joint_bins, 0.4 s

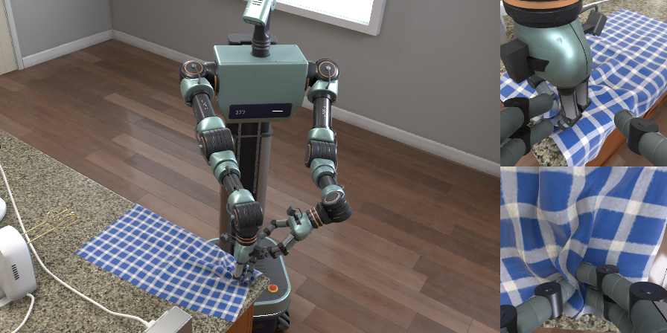R joints 69 -9 20 -3 -89 -136, 690 -139 933, -1 0 -100, -81 59 1, 0, tips 0 -14 146, 12 1 147, -12 5 147. L joints 51 -11 50 52 -88 14, 654 -72 1024, 2 -86 -50, -100 -2 0, 50, tips 0 34 145, 12 -33 147, -12 -33 147. Torso joints 739. Camera 1742 -362 2061, -81 17 -56, 17 98 6

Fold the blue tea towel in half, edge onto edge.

123 128 140 127 121 128 0 128 128 128 128 128 128 128 128 128 127 131 127 136 130 126 101 128 128 128 128 128 128 128 128 128 128
